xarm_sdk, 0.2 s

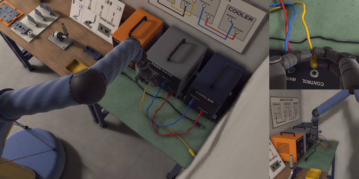R 546 -845 952, 4 -21 -98, 44 88 -17, 5, tips 0 -17 159, 15 4 161, -15 17 161. Base. Camera -155 -974 2281, 43 13 -90, 28 -96 -1
arm.set_servo_cartesian([545.8, -844.8, 952.2, -170.3, 7.5, 154.5])
arm.set_gripper_position(28)
arm.move_thumb(0.0, -17.2, 159.1)
arm.move_index(15.2, 3.9, 160.6)
arm.move_middle(-15.2, 16.5, 161.2)
base.move(0.0, 0.0, 0.0)

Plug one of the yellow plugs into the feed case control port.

arm.set_servo_cartesian([551.0, -846.0, 952.2, -171.2, 8.2, 153.4])
arm.set_gripper_position(0)
arm.move_thumb(0.0, -10.2, 155.0)
arm.move_index(15.2, -1.3, 157.4)
arm.move_middle(-15.2, 8.5, 157.2)
